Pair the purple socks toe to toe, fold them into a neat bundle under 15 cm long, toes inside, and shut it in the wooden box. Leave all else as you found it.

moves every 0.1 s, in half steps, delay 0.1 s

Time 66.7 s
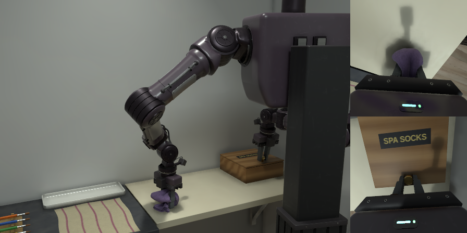C511 R598627626492598518591500541023e647575538 L491647555497600503569504427027e476539488

R496450509505500503500 L525424515520492505497
R495452512505500503500 L543434533522486498500
R496456514 L555448546522482489500
R494458514503500503500 L561460553523480485500
R494460516505500503500 L564470556520478484497
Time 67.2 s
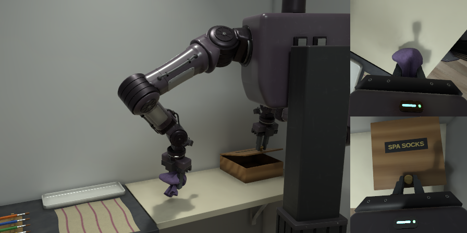C511 R596615630490597521591500541023e644575539 L502630564500597522578514439026e476533482

R493462519 L567478557518476482500
R492460521504500501500 L570486561513474481500
R491460526505500503500 L572490562511474480500
R489462526505500503500 L575492565511474482500
R489464528505500503500 L580492566513472486500
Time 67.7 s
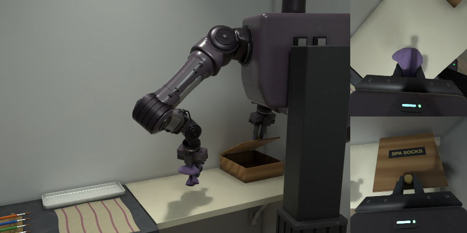C511 R593604636489596525591500541023e640575545 L521627582509593536592506462025e487549485

R488464529 L580490566511470488500
R488468531503500503500 L580492566510474491497
R488472531505500503500 L580492566507482494500
R489476528 L577492565503490497500
R488478529504500501500 L580492566
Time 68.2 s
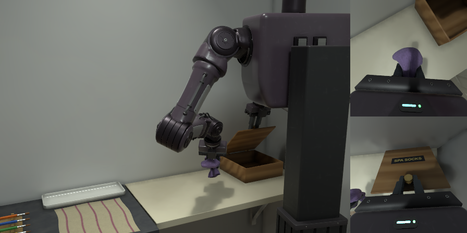C511 R590595644487595527591500542023e636573553 L543625601508589544598501482024e501565497

R489480528 L581492564502500499500
R490484524503500503500 L587494556
R492488521 L589498547
R493490519502500501500 L590500544
R494492516 L590504544500500500500
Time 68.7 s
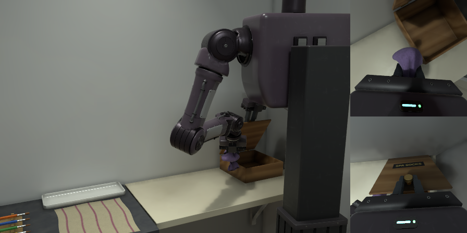C511 R586591651486594530591501542023e633571559 L566625616508589544598500482024e511572518

R497496511 L584514546496500501500
R499498504 L575524549494500502500
L567530551494500500500
L558534550494500500500
L537540548
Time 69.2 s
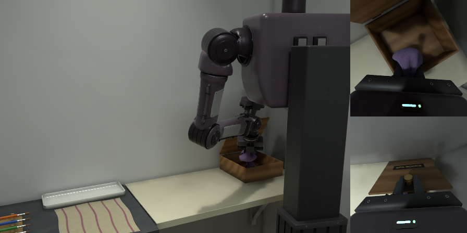C511 R586590653486594530591501542023e632570561 L586632631507592539598501482023e528572538

L518542547496500501500
L509544545496500499500
R502500499502500499500 L509542543496500499500
L507538538e533470555
L505530532498500501540e527470550
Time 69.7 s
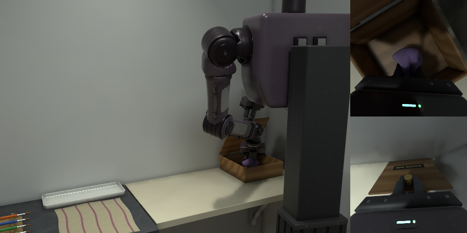C511 R586590653486594531591500542023e633570561 L590644644506593536598501481023e539566552

L503516516498500501540
L501502502499500498540
L499498498502498499540
L498500499500498500540
L499498498500500500540
